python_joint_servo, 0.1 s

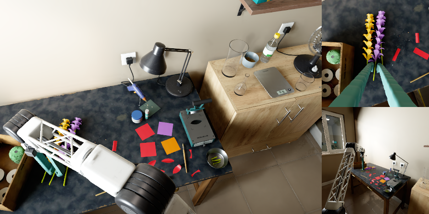R joints -43 41 66 0 73 70, 788 690 39, 0 0 -100, -45 -89 0, 15. Torso joints 172. Camera 223 396 1255, 54 -20 -82, -28 -96 5
arm.servo_j([-0.758, 0.709, 1.147, 0.001, 1.282, 1.225])
arm.gripper.move(0.015)
torso.move(0.172)

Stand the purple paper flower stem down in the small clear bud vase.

arm.servo_j([-0.758, 0.709, 1.149, 0.001, 1.281, 1.226])
arm.gripper.move(0.000)
